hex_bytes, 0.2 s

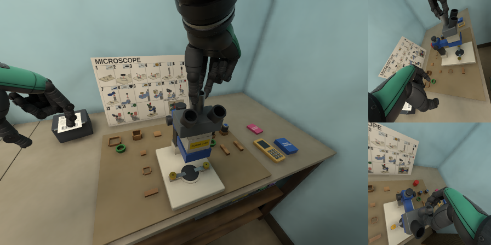R 36 127 264, -2 100 2, 45 -1 89, 22, tips 15 28 124, 24 66 125, 6 65 125, -10 43 56, -22 42 51. L -240 178 195, -1 100 0, -56 0 -83, 34, tips 15 -13 124, 15 -80 126, 6 -44 74, -10 -40 66, -21 -39 59. Base. Head -14 26. Camera 440, 3 61 79, 100 -5 0

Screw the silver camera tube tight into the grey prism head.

8067FD7FF7ED80BB10EA17EC75E82C80F853814801861821800800800800800800800800800800800800A49800800800800800800800800800800800800800800800800800800800800
